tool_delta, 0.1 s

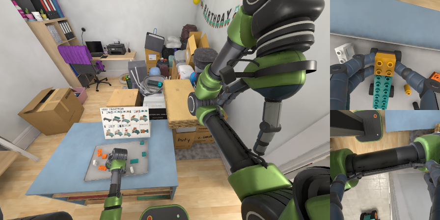R 179 202 176, 0 100 0, -8 0 100, 126, tips 0 -75 146, 12 74 147, -12 74 147. L -327 863 268, 4 100 1, -98 5 -17, 26, tips 0 21 144, 12 -22 146, -12 -22 146. Base. Camera 1703, 0 70 72, 100 0 0

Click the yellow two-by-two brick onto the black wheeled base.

R501501500 L501499501500501500501t500501500i500499500m500499500 B500500500
